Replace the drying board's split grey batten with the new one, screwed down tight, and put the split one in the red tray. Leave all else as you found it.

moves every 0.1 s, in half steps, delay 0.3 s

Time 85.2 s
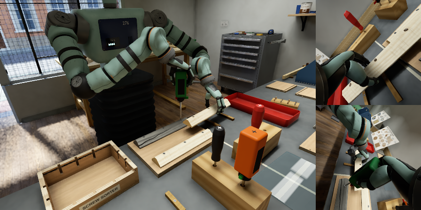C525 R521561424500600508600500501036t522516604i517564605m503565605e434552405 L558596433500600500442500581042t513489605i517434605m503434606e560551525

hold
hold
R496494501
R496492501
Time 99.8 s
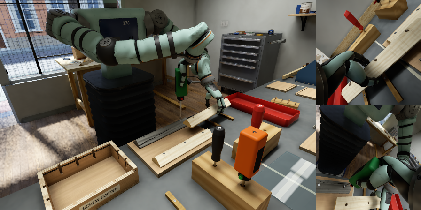C525 R522560426492600499487500599036t521516604i517564605m503565605e460525409 L558596433500600500442500581042t513489605i517434605m504434605e560551525

R497494499
R498494501
R499494503
R496492501
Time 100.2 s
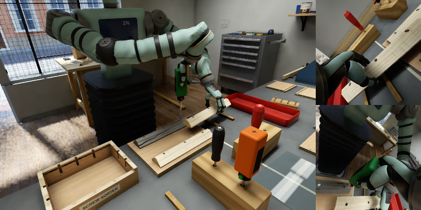C525 R522560425492600499488500599036t521516604i517564605m503565605e460524409 L558596433500600500442500581042t513489605i517434605m504434605e560551525

R492492502
R492492500
R495492497
R497492499
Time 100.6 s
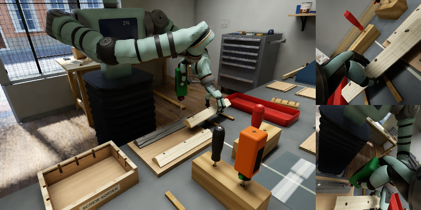C525 R522560426492600499488500599036t521516604i517564605m503565605e460524409 L558596433500600500442500581042t513489605i517434605m504434605e560551525

R501492502
R497492505
R493492504
hold
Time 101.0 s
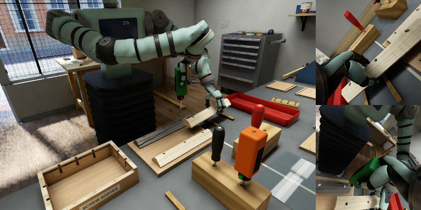C525 R522559425492600499488500599036t521516604i517564605m503565605e460524409 L558596433500600500442500581042t513489605i517434605m504434605e560551525

R496494499
R497494499
hold
hold
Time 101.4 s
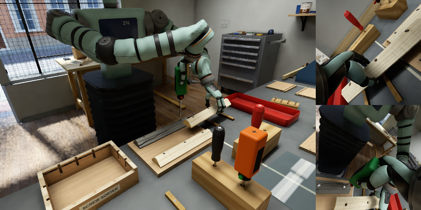C525 R522559426492600499488500599036t521516604i517564605m503565605e460524409 L558596433500600500442500581042t513489605i517434605m504434605e560551525

R497498499
R497500499
R497498499
hold
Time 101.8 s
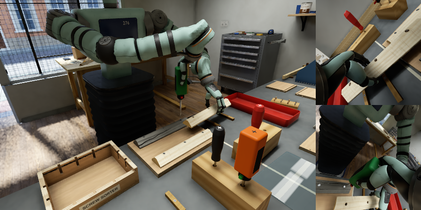C525 R522559425492600499488500599036t521516604i517564605m503565605e460524409 L558596433500600500442500581042t513489605i517434605m504434605e560551525

hold
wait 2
R494498502
R495500504
R494500502
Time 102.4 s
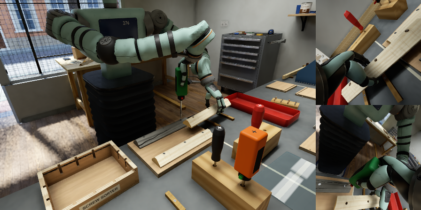C525 R522559425492600499488500599036t521516604i517564605m503565605e460524409 L558596433500600500442500581042t513489605i517434605m504434605e560551525

R496500501
R496500501
hold
hold
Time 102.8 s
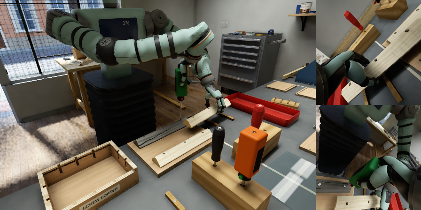C525 R522560425492600499488500599036t521516604i517564605m503565605e460524409 L558596433500600500442500581042t513489605i517434605m504434605e560551525

R496496501
hold
hold
R496498501
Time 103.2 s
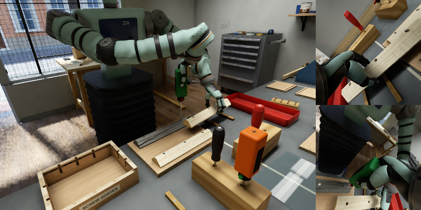C525 R522561425492600499488500599036t521516604i517564605m503565605e460525409 L558596433500600500442500581042t513489605i517434605m504434605e560551525

hold
hold
hold
R496494501
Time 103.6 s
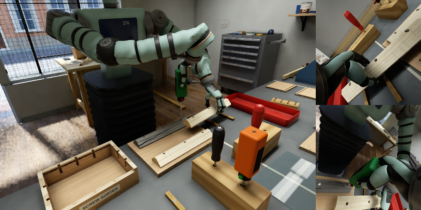C525 R522561425492600499488500599036t521516604i517564605m503565605e460525409 L558596433500600500442500581042t513489605i517434605m504434605e560551525

hold
R496492501
R496490501
R496490501
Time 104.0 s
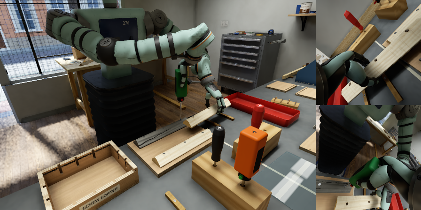C525 R522561425492600499488500599036t521516604i517564605m503565605e460525409 L558596433500600500442500581042t513489605i517434605m504434605e560551525

R496490501
hold
hold
hold
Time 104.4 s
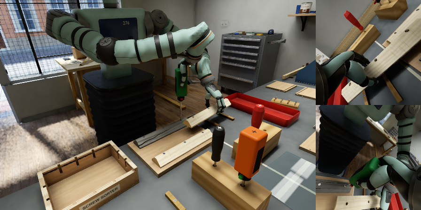C525 R522560425492600499488500599036t521516604i517564605m503565605e460524409 L558596433500600500442500581042t513489605i517434605m504434605e560551525

R494474502
R492456500498504501500
R484462490497516499500
R474476483500526500500
R466488479502532499500
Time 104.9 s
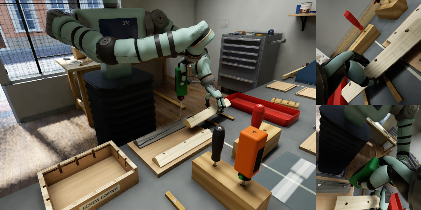C525 R522558425492600499488500599036t521516604i517564605m503565605e460523409 L558596433500600500442500581042t513489605i517434605m504434605e560551525

R466494477502536499500
R466496477500538500500
R466496479500536500500e450530474 L496496499
R466496479502536499500 L485500492
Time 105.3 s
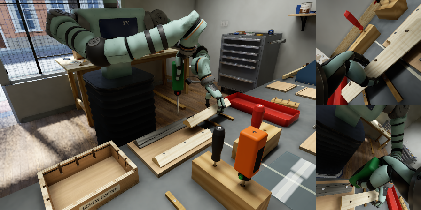C525 R518553422492600500506501600036t521516604i517564605m503565605e452525401 L558596433500600500442500581042t513489605i517434605m504434605e560551525

R466496479503536501500 L472504484
R466496479501536502500 L458506473
R466496477500536500500 L450510465
R466496477500536500500 L450514467498498501500
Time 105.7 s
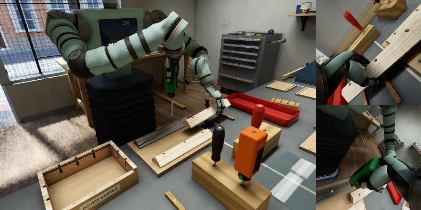C525 R511553417493600502534501594036t521516604i517564605m503565605e440531394 L557597432500600500442500581042t513489605i517434605m504434605e560552524

R466496479500536500500 L458518473
R469496480502536499500 L477522486
R468496478502536499500e451518496 L491526497
R468496478500536500500 L498524501
